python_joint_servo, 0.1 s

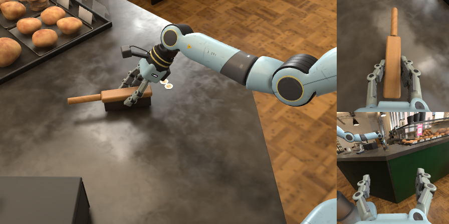R joints 17 35 50 -59 92 -100, 474 -356 75, 34 94 -7, 93 -35 -13, 104. L joints 41 14 50 -19 -66 -127, 655 493 32, 35 51 -78, 83 -56 1, 35. Torso joints 623. Camera -24 981 826, 50 -48 -72, -70 -72 -1
right.servo_j([0.289, 0.617, 0.872, -1.035, 1.599, -1.738])
right.gripper.move(0.104)
left.servo_j([0.715, 0.238, 0.874, -0.339, -1.159, -2.209])
left.gripper.move(0.035)
torso.move(0.623)

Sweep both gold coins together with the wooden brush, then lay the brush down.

left.servo_j([0.718, 0.238, 0.867, -0.339, -1.156, -2.208])
left.gripper.move(0.075)
